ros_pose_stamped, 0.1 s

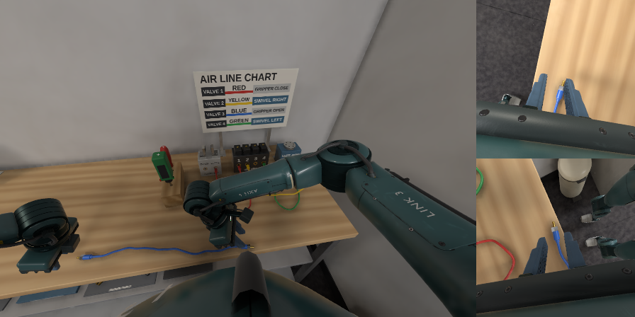R 319 9 80, -1 -45 -89, -100 0 1, 28. L 239 498 77, -9 44 -90, 98 22 1, 28. Base. Camera 114 5 561, 76 4 -65, 5 -100 0
right_pose: {position: {x: 0.3193, y: 0.0085, z: 0.0799}, orientation: {x: 0.691, y: -0.685, z: 0.160, w: 0.167}}
right_gripper: {position: 0.0280}
left_pose: {position: {x: 0.2392, y: 0.4976, z: 0.0767}, orientation: {x: -0.609, y: -0.759, z: -0.145, w: 0.176}}
left_gripper: {position: 0.0282}
base: {forward: 0.0000, left: 0.0000, turn_left: 0.000}

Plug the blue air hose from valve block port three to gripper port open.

right_pose: {position: {x: 0.3193, y: 0.0084, z: 0.0799}, orientation: {x: 0.691, y: -0.685, z: 0.159, w: 0.167}}
left_pose: {position: {x: 0.2652, y: 0.4970, z: 0.0767}, orientation: {x: -0.613, y: -0.757, z: -0.146, w: 0.176}}
base: {forward: 0.0001, left: 0.0000, turn_left: 0.000}
